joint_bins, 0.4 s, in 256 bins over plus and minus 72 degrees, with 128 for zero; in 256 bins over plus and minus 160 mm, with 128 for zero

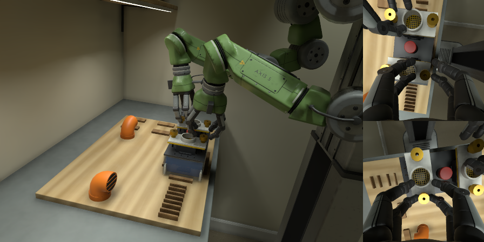R joints -18 -30 86 52 114 165 43, 383 -60 155, -22 8 -97, 12 99 5, 33, tips 18 -25 147, 18 24 147, -18 17 147, -18 -17 146. L joints -20 -68 83 94 58 -123 72, 311 49 164, 7 -29 -95, -99 -11 -4, 32, tips 18 24 147, 18 -24 147, -18 -24 147, -18 25 147. Torso joints 816. Base. Camera 277 735 473, 14 -91 -39, -98 -19 10

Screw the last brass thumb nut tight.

130 128 123 135 133 127 147 66 128 128 128 128 128 128 128 128 128 128 128 128 128 128 128 128 128 128 128 66 128 128 128 128 128 128 128 128 128 128 128 128 128 128 128 128
